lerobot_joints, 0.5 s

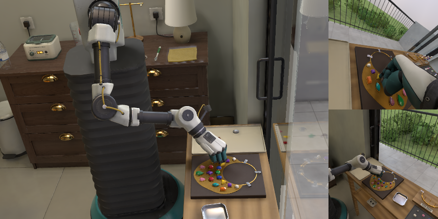R joints -15 36 92 -5 -48 72, 380 -507 40, 18 -3 -98, 65 -75 14, 0, tips 21 44 80, 18 45 124, 6 43 74, -10 40 67, -22 39 60. Torso joints 444. Base. Camera 147 -1714 1086, 3 84 -54, 99 -10 -10
{"j1.pos": -15.2, "j2.pos": 36.0, "j3.pos": 92.4, "j4.pos": -5.1, "j5.pos": -48.3, "j6.pos": 72.5, "grip.pos": 0, "thumb_x.pos": 20.8, "thumb_y.pos": 44.2, "thumb_z.pos": 80.2, "index_x.pos": 17.6, "index_y.pos": 45.3, "index_z.pos": 123.6, "middle_x.pos": 6.4, "middle_y.pos": 43.2, "middle_z.pos": 74.1, "ring_x.pos": -10.1, "ring_y.pos": 40.0, "ring_z.pos": 66.6, "little_x.pos": -22.2, "little_y.pos": 39.0, "little_z.pos": 59.8, "t1.pos": 443.7, "forward.pos": 0.0, "left.pos": 0.0, "turn_left.pos": 0.0}

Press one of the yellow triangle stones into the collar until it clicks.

{"j1.pos": -19.3, "j2.pos": 40.5, "j3.pos": 95.1, "j4.pos": -3.7, "j5.pos": -48.3, "j6.pos": 76.5, "grip.pos": 0, "thumb_x.pos": 20.7, "thumb_y.pos": 44.1, "thumb_z.pos": 80.5, "index_x.pos": 16.7, "index_y.pos": 49.1, "index_z.pos": 124.6, "middle_x.pos": 6.3, "middle_y.pos": 43.2, "middle_z.pos": 74.1, "ring_x.pos": -10.1, "ring_y.pos": 40.0, "ring_z.pos": 66.5, "little_x.pos": -22.1, "little_y.pos": 39.0, "little_z.pos": 59.7, "t1.pos": 443.3, "forward.pos": -0.1, "left.pos": -0.1, "turn_left.pos": 0.0}
